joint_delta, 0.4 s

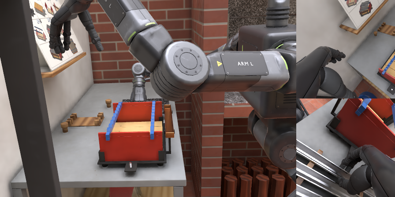R joints 42 52 -32 66 93 -91 -91, 452 -406 851, 0 -6 -100, 0 100 -6, 16, tips 15 28 124, 25 59 125, 6 59 125, -10 41 57, -21 40 53. L joints 94 25 -39 69 71 -102 16, 561 157 1268, -11 -16 -98, -90 43 3, 96, tips 15 12 123, 21 -106 124, 4 -106 125, -13 -107 122, -28 -104 102. Torso joints 325. Base. Camera 351 899 1364, 5 -95 -31, -100 -4 -5

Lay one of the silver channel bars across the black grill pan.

R513509505523507479527485t503529489i497486494m499486493r500501499l500501499 L500501501503501499501500 B500500500
